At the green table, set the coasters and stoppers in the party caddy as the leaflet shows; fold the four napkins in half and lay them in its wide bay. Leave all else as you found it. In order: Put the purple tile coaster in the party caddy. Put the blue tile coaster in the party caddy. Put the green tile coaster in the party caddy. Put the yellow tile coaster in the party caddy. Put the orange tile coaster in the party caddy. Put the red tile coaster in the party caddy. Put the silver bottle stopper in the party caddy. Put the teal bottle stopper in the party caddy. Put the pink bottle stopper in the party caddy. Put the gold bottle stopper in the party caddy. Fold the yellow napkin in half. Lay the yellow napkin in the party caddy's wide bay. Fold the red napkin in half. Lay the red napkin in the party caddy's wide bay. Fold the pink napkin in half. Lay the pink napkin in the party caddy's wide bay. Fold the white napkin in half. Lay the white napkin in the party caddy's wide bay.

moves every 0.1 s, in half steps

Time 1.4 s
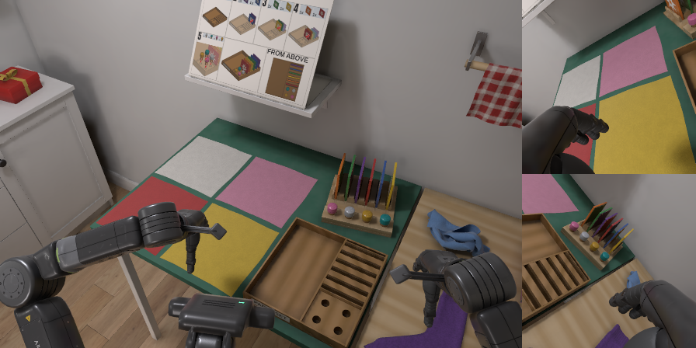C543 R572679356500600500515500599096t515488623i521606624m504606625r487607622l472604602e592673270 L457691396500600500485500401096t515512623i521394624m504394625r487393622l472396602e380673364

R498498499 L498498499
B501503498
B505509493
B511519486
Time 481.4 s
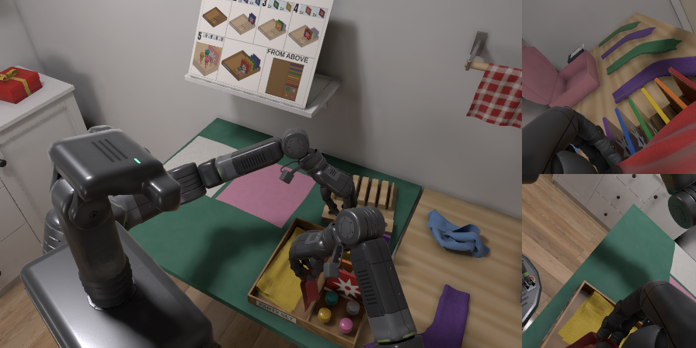C543 R520701382506600497412507547000t516542622i521556625m504558625r488552622l473555609e553688310 L544703431515599492413517547000t517456622i522442626m504444625r488449622l473446609e444682439

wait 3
R496500500 L500500500498500499500
R493502501
R492506503 L501504498499500497500
R491508505 L501504498500500496500
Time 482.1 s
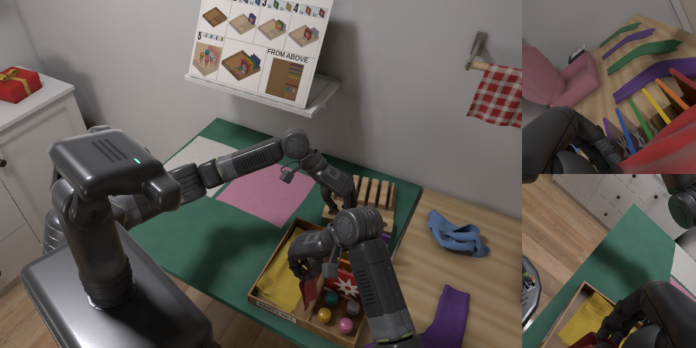C543 R519702383506600497412507547000t516542622i521556625m504558625r488552622l473555609e553688310 L545703431516598491413518546000t517456622i522442626m504444625r488449622l473446609e444682439

R489510506 L503506499498500495500
R486510507 L503506499498500495500
R489510506 L503508499497500496500
R492510503 L501506498497500496500
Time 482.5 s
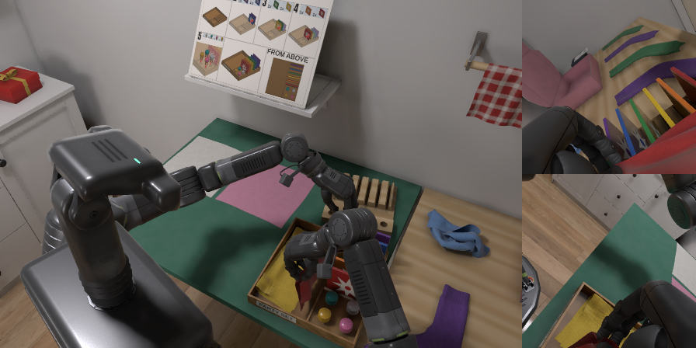C543 R517705384506600497412507547000t516542622i521556625m504558625r488552622l473555609e552689311 L546705431519598490414522546000t517456622i522442626m504444625r488449622l473446609e444684438

R497512501 L500506500
R498512499 L498506499
R498512499 L498508499
R498510499 L499508497499500497500
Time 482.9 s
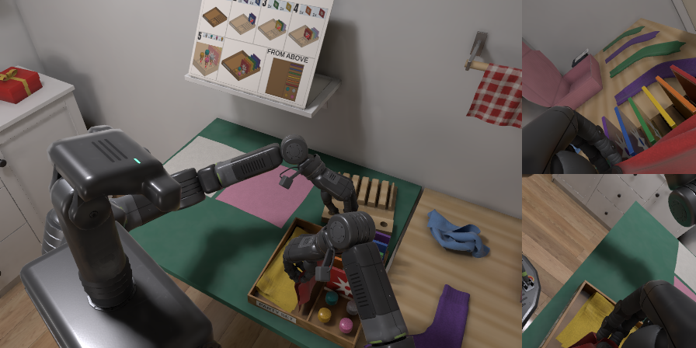C543 R516707385506600497412507547000t516542622i521556625m504558625r488552622l473555609e551691311 L546707431520597489414523546000t517456622i522442626m504444625r488449622l473446609e443685438

R498512499499500497500 L498506499
R499512497 L498506499
R498510499 L496506500
R497508501 L496506500
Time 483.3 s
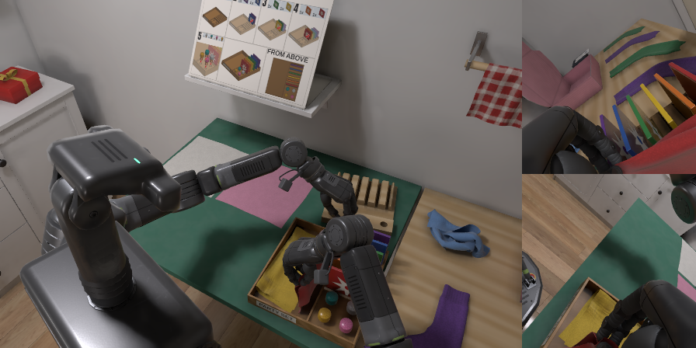C543 R516710384508600496412509547000t516542622i521556625m504558625r488552622l473555609e551692310 L546709431521597489414524546000t517456622i522442626m504444625r488449622l473446609e443687438

R495508502499500497500 L495506502
R493506501 L492506503
R493506501 L490506502
R493506501 L490506502
